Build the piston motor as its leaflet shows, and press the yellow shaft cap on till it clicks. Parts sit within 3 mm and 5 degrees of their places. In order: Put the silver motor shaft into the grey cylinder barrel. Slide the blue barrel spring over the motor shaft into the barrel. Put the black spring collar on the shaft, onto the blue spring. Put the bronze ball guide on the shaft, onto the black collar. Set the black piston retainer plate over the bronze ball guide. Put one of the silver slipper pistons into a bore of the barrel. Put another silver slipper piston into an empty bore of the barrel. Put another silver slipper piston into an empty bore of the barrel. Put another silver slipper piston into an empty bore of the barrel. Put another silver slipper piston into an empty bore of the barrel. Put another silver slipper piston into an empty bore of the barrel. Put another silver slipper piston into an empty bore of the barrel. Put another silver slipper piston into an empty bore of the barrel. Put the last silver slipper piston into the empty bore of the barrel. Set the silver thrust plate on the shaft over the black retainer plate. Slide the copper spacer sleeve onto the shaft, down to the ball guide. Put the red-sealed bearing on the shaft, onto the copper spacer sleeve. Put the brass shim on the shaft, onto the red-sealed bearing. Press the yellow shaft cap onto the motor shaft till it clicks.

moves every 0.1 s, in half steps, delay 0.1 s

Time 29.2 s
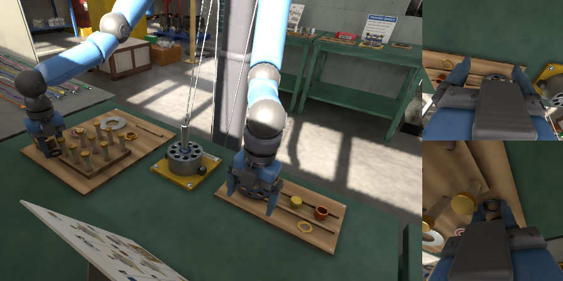C534 R380633416500600500426500433037e421548479 L528621359500600500416500555094e542570438

R499460501e500460500 L501460501e500460500
R500466503e500462500 L500466503e500464500
R501478501e500476500 L499480501e500476500
L500494500
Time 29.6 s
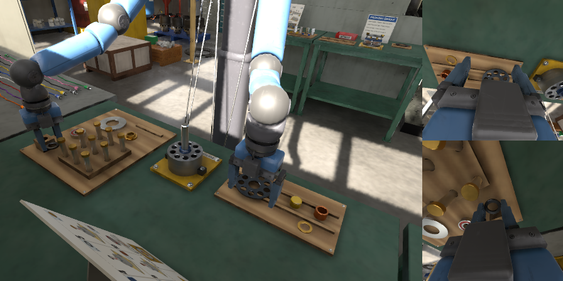C534 R380626416500600500426500433037e421540479 L528614359500600500416500555094e542563438

hold
R499500499
hold
hold
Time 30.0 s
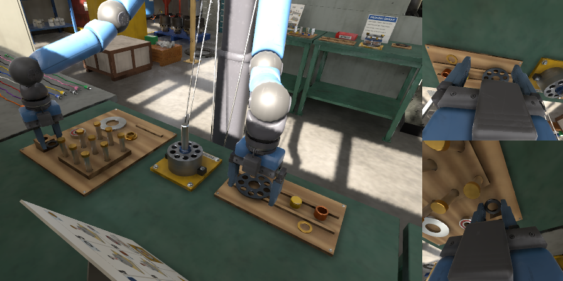C534 R380625416500600500426500433037e421539479 L528612359500600500416500555094e542562438

R501488501
R501474501
R508456500500504500500
R524440498500508500500
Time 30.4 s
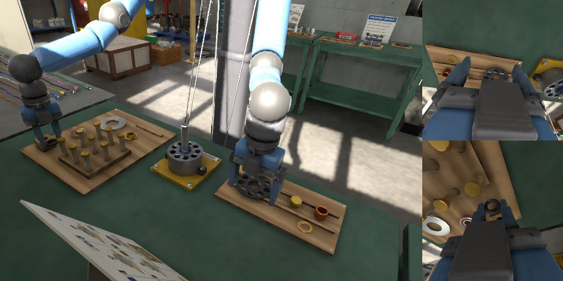C534 R380623416500600500426500433037e422541480 L528612359500600500416500555094e542562438

R547442497500512500500
R569460499500518500500
R588472497500524500500
R597478495501528499500
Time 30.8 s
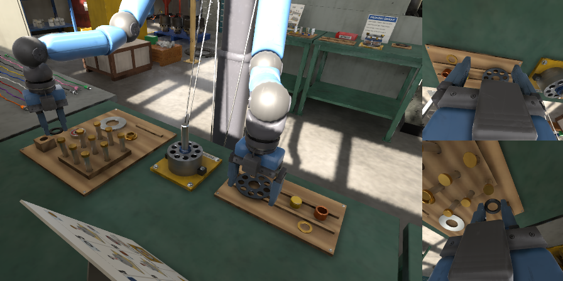C534 R389611415500600500420499440037e429549485 L528612359500600500416500555094e542562438

R602480494501530499500
R603480492500530500500
R604480494499528499500
R603478495500528497500
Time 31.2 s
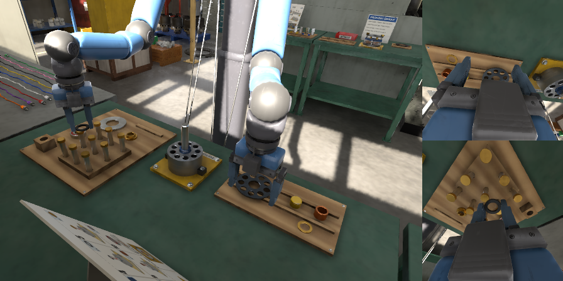C534 R411606413499600500409499460037e440555488 L528612359500600500416500555094e542562438

R603478495501530499500
R603478495500530500500
R602480494500530500500
R603480492501530499500
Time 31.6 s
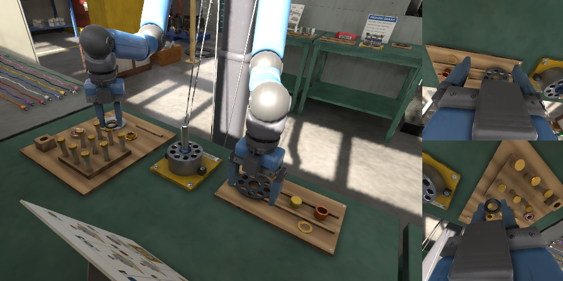C534 R434601412499600500402499481037e449557489 L528612359500600500416500555094e542562438

R603478495500530497500
R603478495499530499500
R602480494500530500500
R600478492500530500500
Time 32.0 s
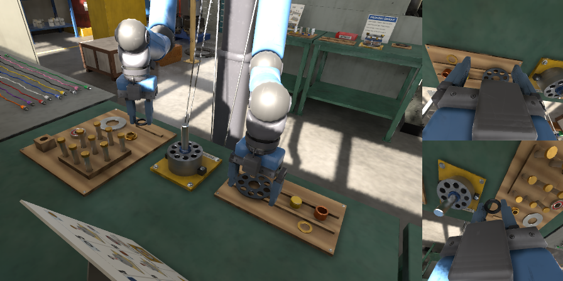C534 R456597410500600500400500504037e458557488 L528612359500600500416500555094e542562438

R595482495500528500500
R590490497500526500500
R573496497500520497500
R551500495500514497500
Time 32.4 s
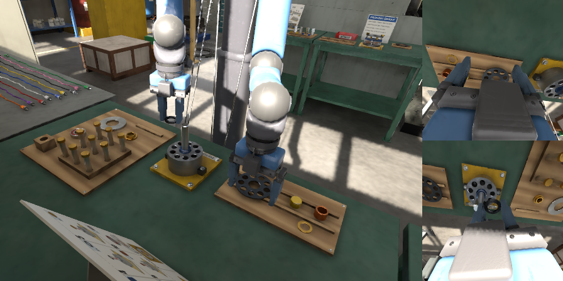C534 R478593408499600500403499525037e467555485 L528612359500600500416500555094e542562438

R527502498500508500500
R508502500
hold
hold
